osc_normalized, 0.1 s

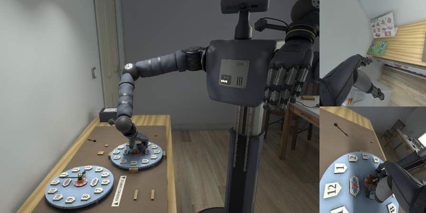R 360 -366 44, 1 -7 -100, -100 -7 0, 14, tips 18 26 106, 17 67 108, 7 43 74, -10 41 65, -22 40 59. L 476 268 456, 0 0 -100, -100 0 0, 96, tips 15 12 123, 21 -106 124, 4 -106 125, -12 -107 122, -28 -104 102. Base. Camera 1042 403 607, -71 -64 -30, -66 75 -2

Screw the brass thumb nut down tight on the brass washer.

[0.003, -0.001, 0.003, 0.008, 0.001, 0.110, 0.75, 0.000, 0.000, 0.000, 0.000, 0.000, 0.000, 0.000, 0.000, 0.000, 0.000, 0.000, 0.000, 0.000, 0.000, 0.000, 0.000, 0.000, 0.000, 0.000, 0.000, 0.000, -1.00, 0.000, 0.000, 0.000, 0.000, 0.000, 0.000, 0.000, 0.000, 0.000, 0.000, 0.000, 0.000, 0.000, 0.000, 0.000, 0.000, 0.000, 0.000]
